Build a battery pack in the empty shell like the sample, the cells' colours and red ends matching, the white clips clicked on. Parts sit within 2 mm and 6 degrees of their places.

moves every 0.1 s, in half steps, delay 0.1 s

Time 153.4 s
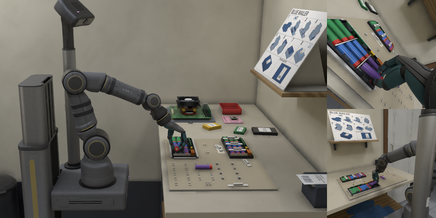C516 R513659656500600492600500503013t513526604i520552606m505552604e415588637

R501510497504506500500
R501508497
R500506500
R501504504
R501504504
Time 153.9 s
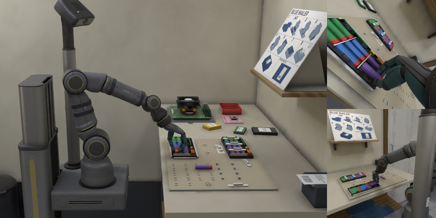C516 R513661656500600494600500500013t513526604i520552606m505552604e416588637

R501506502502500499500
R502508499504502500500
R501510497506502500500
R503512497508500499500
R501510497
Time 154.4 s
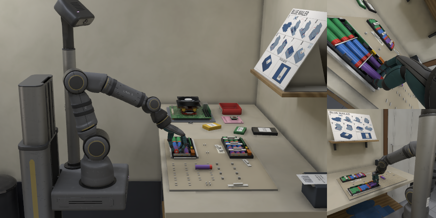C516 R513663657500600496600500500013t512526604i520552606m505552604e416587637

R501508497504500500500
hold
hold
hold
Rt502514496m500494498
Rt501506499i499496499m500497500
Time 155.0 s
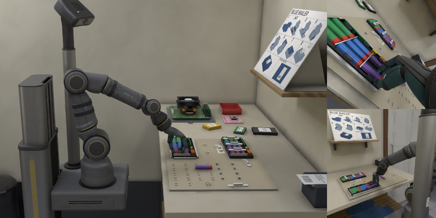C516 R513664657500600499600500500013t512526604i520552606m505552604e417587637

Rt500499500i500501500m500501500
hold
Rt500499500i500502500m500502500
Rt500498500i500502500m500502500
Rt500496500i500504500m500504500
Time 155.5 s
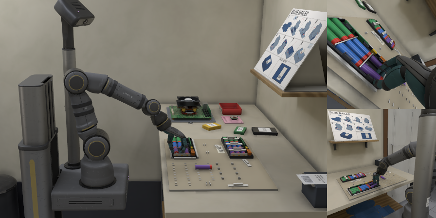C516 R513664657500600499600500500017t512524604i520553606m505554605e417587637

Rt500491500i500511500m500510500
Rt500491500
hold
hold
hold
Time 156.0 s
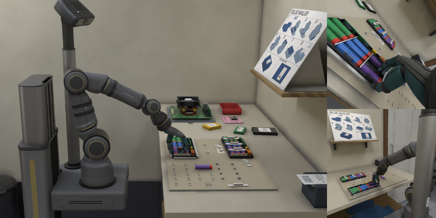C516 R513664657500600499600500500036t512515604i520564606m505563605e417587637

hold
Rt501500500
hold
R501498497
R501496497
R500488500
R502476499
R506464493500488500500
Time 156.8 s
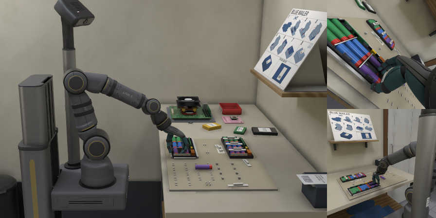C516 R513663657500600499600500500038t513514604i520565606m505564605e416587637

R513456484500470500500
R524460472500450500500
R536472459501438502500
R543484450501430502500
R546494447500428500500e565498452
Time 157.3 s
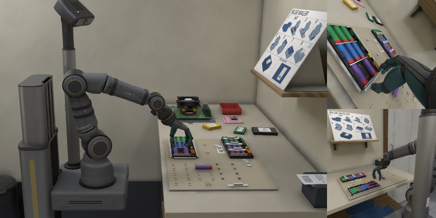C516 R517655652500600499596501530038t513514604i520565606m505564605e418588629

R546498445500428500500
R545504443500428500500
R541502449500436500500
R533496458499448498500e590490605
R529492468499458496500e593500630
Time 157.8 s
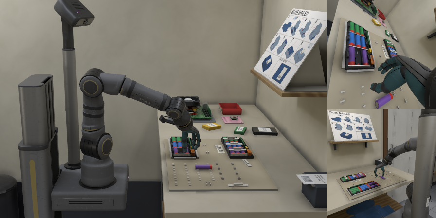C516 R527655640499600500567501574038t513514604i520565606m505564605e435586626

R526500471501464497500
R532504467502456499500
R537504456502444499500
R539512451501432502500m501500500
R538518454501428502500
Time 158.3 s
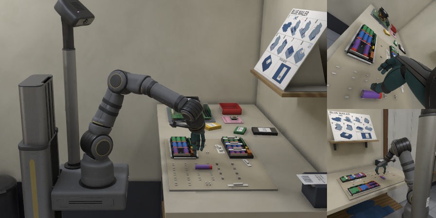C516 R534654633501600499537500593038t513514604i520565606m505564605e459590648

R530526461503436501500
R522532473503450501500
R511528483502468499500
R505516492500484500500
hold
